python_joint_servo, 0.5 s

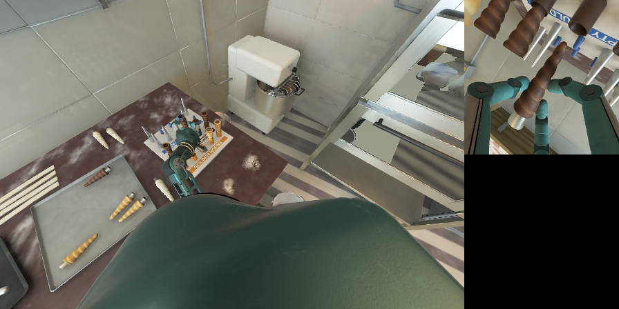R joints -6 5 114 -60 -63 -55, 606 -58 927, 95 -8 -29, 6 99 -9, 28, tips 0 -28 152, 15 9 151, -19 11 151. Torso joints 594. Base. Camera 89 -32 1472, 44 -24 -86, -48 -88 0
arm.servo_j([-0.101, 0.092, 1.990, -1.040, -1.095, -0.963])
arm.gripper.move(0.028)
arm.move_thumb(0.000, -0.028, 0.152)
arm.move_index(0.015, 0.009, 0.151)
arm.move_middle(-0.019, 0.011, 0.151)
torso.move(0.594)
base.move(0.000, 0.000, 0.000)

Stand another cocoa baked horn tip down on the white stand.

arm.servo_j([-0.112, 0.090, 1.945, -1.058, -1.115, -0.898])
arm.gripper.move(0.014)
arm.move_thumb(0.001, -0.019, 0.149)
arm.move_index(0.010, 0.001, 0.148)
arm.move_middle(-0.017, 0.009, 0.150)
